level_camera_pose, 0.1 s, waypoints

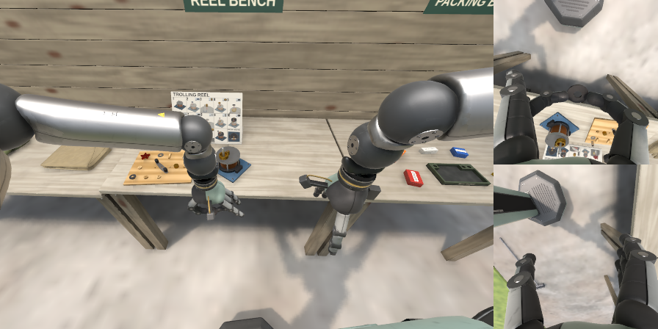R 205 433 237, 0 100 0, 16 1 99, 126, tips 0 -75 145, 23 74 147, 0 74 147, -23 74 147. L -106 545 320, 0 100 0, -99 0 -14, 26, tips 0 25 129, 23 -87 141, 0 -18 130, -23 -83 143. Base. Head -6 46. Camera 1616, 0 72 70, 100 0 0
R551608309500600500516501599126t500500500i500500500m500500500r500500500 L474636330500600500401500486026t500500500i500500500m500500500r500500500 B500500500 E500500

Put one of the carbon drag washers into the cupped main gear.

R551608309499600500517501598126 L474636330500600500401500485011t500495499i500496498m500505498 B543575413 E498500
